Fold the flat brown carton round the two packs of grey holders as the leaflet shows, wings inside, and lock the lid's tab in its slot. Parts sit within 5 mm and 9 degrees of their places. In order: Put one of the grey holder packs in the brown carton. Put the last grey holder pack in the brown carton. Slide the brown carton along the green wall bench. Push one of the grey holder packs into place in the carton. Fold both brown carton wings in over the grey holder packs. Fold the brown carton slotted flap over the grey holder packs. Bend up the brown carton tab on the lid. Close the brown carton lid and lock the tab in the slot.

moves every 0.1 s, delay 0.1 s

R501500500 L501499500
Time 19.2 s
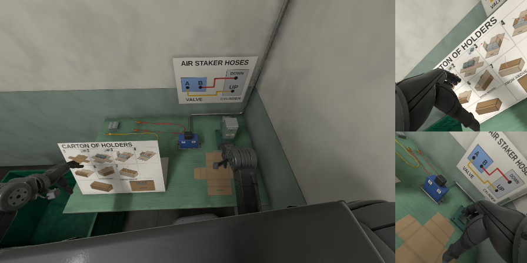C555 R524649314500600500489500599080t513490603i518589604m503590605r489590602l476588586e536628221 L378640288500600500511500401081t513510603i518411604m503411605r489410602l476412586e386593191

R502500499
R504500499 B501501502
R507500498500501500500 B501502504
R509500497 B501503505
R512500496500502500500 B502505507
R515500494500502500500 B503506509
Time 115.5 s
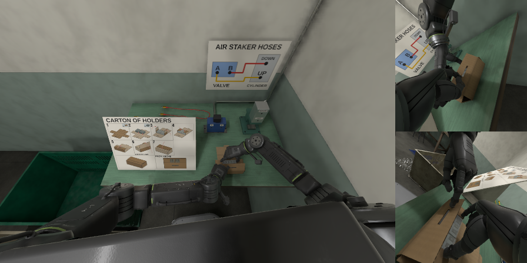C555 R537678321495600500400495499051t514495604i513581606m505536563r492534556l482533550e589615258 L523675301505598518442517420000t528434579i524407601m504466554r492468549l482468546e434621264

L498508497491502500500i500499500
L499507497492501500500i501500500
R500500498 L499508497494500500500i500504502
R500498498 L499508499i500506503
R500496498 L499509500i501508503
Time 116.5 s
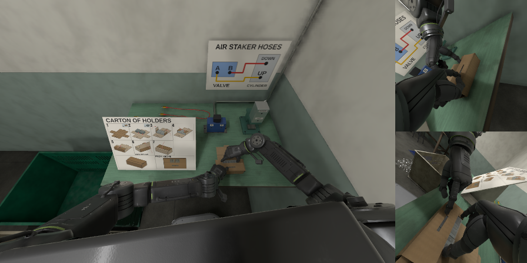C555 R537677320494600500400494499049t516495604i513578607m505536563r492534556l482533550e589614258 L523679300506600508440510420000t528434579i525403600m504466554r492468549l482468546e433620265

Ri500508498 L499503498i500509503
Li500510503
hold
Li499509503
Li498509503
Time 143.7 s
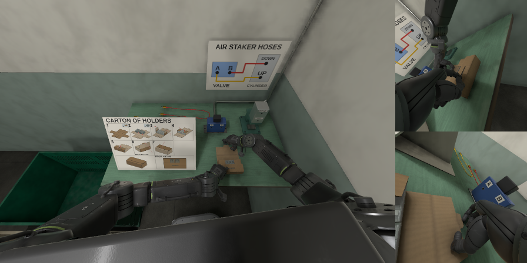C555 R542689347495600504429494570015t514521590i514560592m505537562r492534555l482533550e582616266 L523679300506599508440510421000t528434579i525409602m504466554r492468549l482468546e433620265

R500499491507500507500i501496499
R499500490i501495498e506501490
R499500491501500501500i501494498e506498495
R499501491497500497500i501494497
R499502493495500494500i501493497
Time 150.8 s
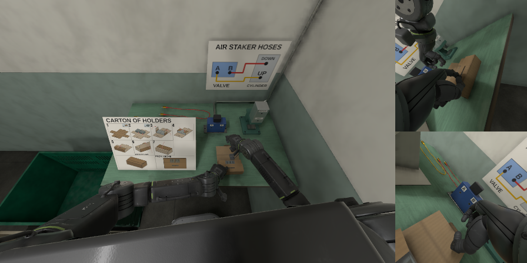C555 R539672340496599512469487594014t514521590i514558592m505536562r492534555l482533550e579623246 L523679301506599508440510421000t528434579i524408602m504466554r492468549l482468546e433620265

Li499508503
Re496502498 Li499508503
Re485508493
Re473513488 Li499507503
Re463515486
Re464513488
Li499506502
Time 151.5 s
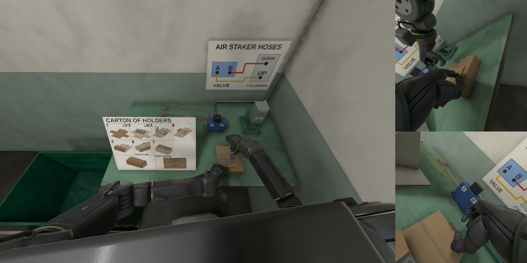C555 R539672340495599513469487594014t514521590i514558592m505536562r492534555l482533550e572626243 L523679301506599508440510421000t528434579i524408602m504466554r492468549l482468546e433620266

hold
hold
R500500499
hold
hold
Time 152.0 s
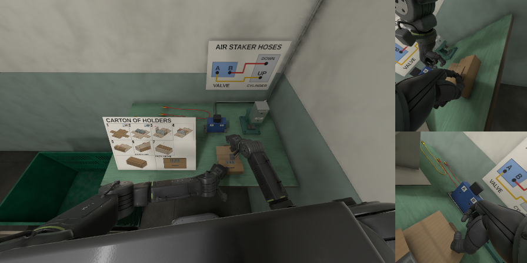C555 R539672340496599513469487594014t514521590i514558592m505536562r492534555l482533550e566628241 L523679301506599508440510421000t528434579i524408602m504466554r492468549l482468546e433620266

R502499491498494499500 Li500506502
R506498482496489498500
R510497472495483497500
R512497467493480497500
R514498463492478496500e541482492
R514499462492477496500 Li499505501
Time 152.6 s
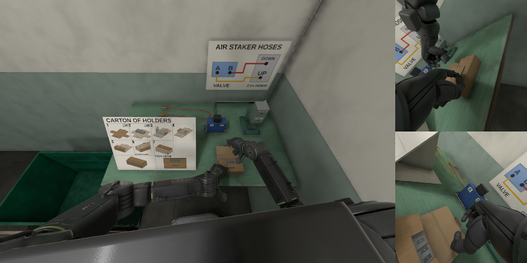C555 R542672333497600507454493588014t514521590i514558592m505536562r492534555l482533550e576625239 L523679301506599508440510421000t528434579i524408602m504466554r492468549l482468546e433620266

R514502461492476495500
R513503462493477494500 Li499506501
R512507465493478494500
R510510469494480495500 Li499507502
R507513477495483496500 Li500506502
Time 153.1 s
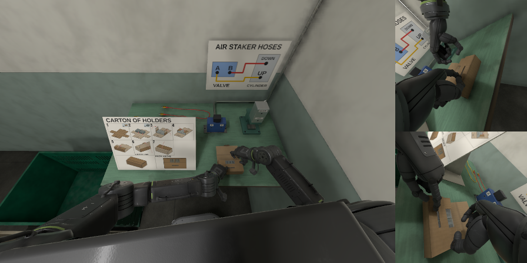C555 R547673317504600497428505569014t514521590i514558592m505536562r492534555l482533550e590617236 L523679301506599508440510421000t528434579i524407601m504466554r492468549l482468546e433620266

R504513485496487496500
R502513492
R500511496 Li500506503
R500509498
R499506499 L499502498i499507503
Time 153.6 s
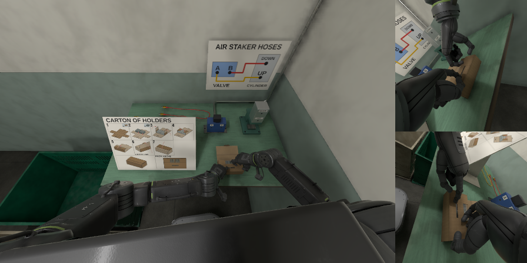C555 R549678311510599493418512556014t514521590i514558592m505536562r492534555l482533550e594614237 L523679301506599508440510421000t528434579i524407601m504466554r492468549l482468546e433620266

L499498499
L499495498499500501500e499496505
Ri500501500 L497495497503500500500
L496498496507500498500
L496500495510500497500i500501500
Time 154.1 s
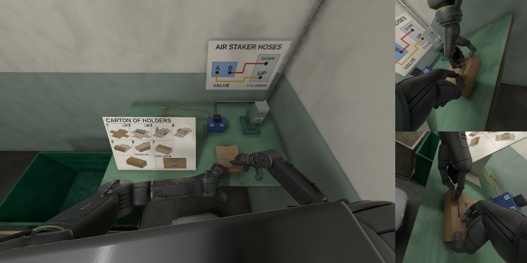C555 R549679311510599493418512556013t514521590i514557591m505536562r492534555l482533550e593614237 L522678301506599508440510421000t528434579i524412604m504466554r492468549l482468546e433620266

Ri500502501 L496502495512500496500i500496498
L497504495512501496500i501494498
L498506496512501496500
Ri499502502 L499507497512501495500
L499508497512500495500
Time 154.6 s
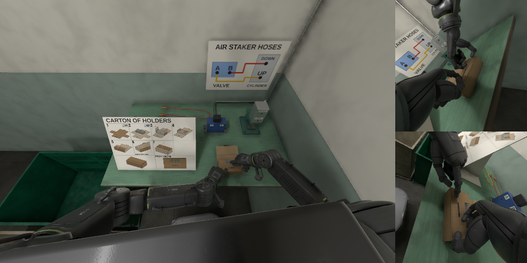C555 R549680311510599493418512556014t514521590i515558591m505536562r492534555l482533550e593614237 L521679300511597524441525424000t528434579i524409602m504466554r492468549l482468546e430622260

L499508498
L499508498505500498500
L499507499
R500500499 L500506499
R500492499i499503502 L499505499
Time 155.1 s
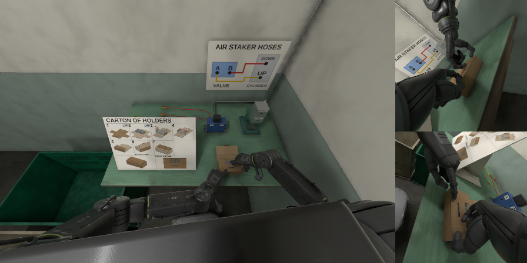C555 R549679311510599493418512556014t514521590i514558591m505536562r492534555l482533550e593614238 L522682300515593534442536427000t528434579i524407602m504466554r492468549l482468546e431625255

R500484502
R504478520500502500500i500501500
R508477540500504500500i500499499e496502528 Li500504501
R509483557500506500500i501498499 L500502500
R507491565500507500500 Li500505502
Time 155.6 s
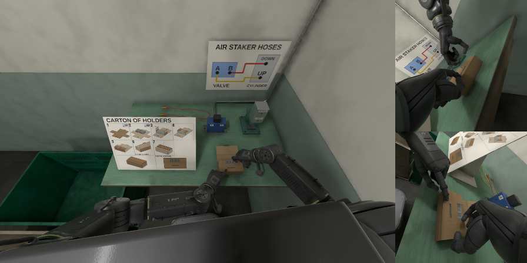C555 R551674316510599493419512557015t514521590i514560592m505536562r492534555l482533550e594614242 L521683300516592535442537427000t528434579i524405601m504466554r492468549l482468546e431625255

R505498569500507500500 Li500504502
R503505567501507500500
R501518552501507500500 Li501506502
R500531534501506499500
R500538516501505499500
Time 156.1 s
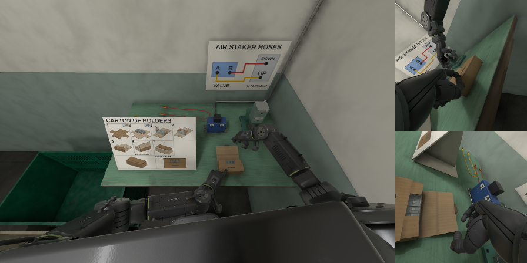C555 R553674343508599491425512565014t514521591i515558592m505536562r492534555l482533550e585616262 L522683299516592535442538428000t528434579i524406601m504466554r492468549l482468546e431625254

R500537504501504499500 Li500506502
R500526498 Li500506503
hold
Li500507503
hold
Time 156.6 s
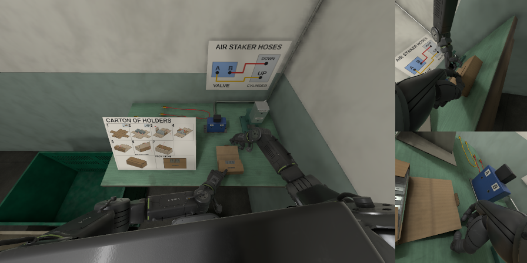C555 R554686346508599491428512568014t514521591i515558592m505536562r492534555l482533550e578618266 L522683299516592535442538428000t528434579i524406601m504466554r492468549l482468546e431625254

Li501506502
hold
R500493501t499494500i499505500 Li501507502
R501482502
R502472501 Li500508502
R502466495499500499500t498493500i499507499
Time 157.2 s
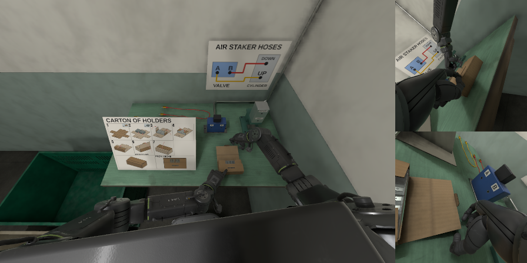C555 R554685347509599492428512569020t514516591i514562592m505536562r492534555l482533550e579618266 L522683299516592535442538428000t528434579i524406601m504466554r492468549l482468546e431625254

R500465488499499498500t499489506i499512506 Li500509503
R498466482498498498500t500487510i499516512
R495470476498498498500t499486512i500512512
R492475472497498498500t501490508
R491480468497498498500t501496503i500502502 Li500509503
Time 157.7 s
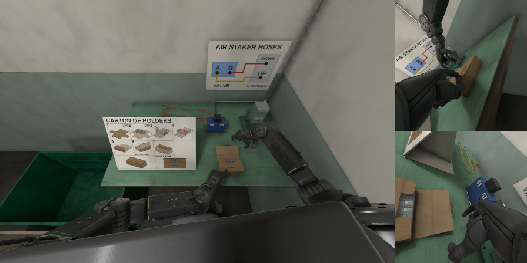C555 R554671342511599491428514567046t513500601i512581604m505536562r492534555l482533550e586615262 L522683300516592535442538427000t528434579i524407601m504466554r492468549l482468546e431625254

R489485465497498498500t500499500e510500479
R488490464498498498500i500501500
R487494464498498498500 Li500510503
R486499464498497498500t500499500
R487504464497497498500
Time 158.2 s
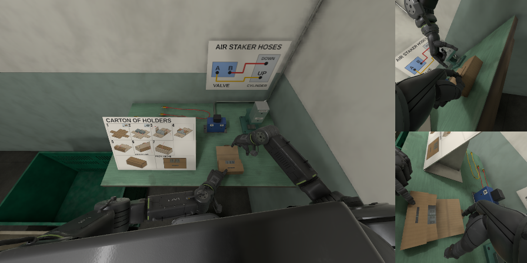C555 R549665327515598488426519565052t512495604i512583606m505536562r492534555l482533550e591615251 L522683300516592535442538427000t528434579i524407602m504466554r492468549l482468546e431625255

R488510467
R490515472498498498500
R493518478
R496519485498498498500 Li500510504
R498518491
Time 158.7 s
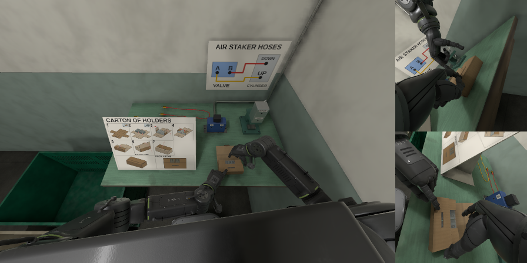C555 R545669316518597486425522562052t512495604i513584606m505536562r492534555l482533550e591616245 L522683300516592535442538427000t528434579i524407602m504466554r492468549l482468546e431625255

R498516496
R499514498
R499511499 Li500511503
R499507499
R498504498
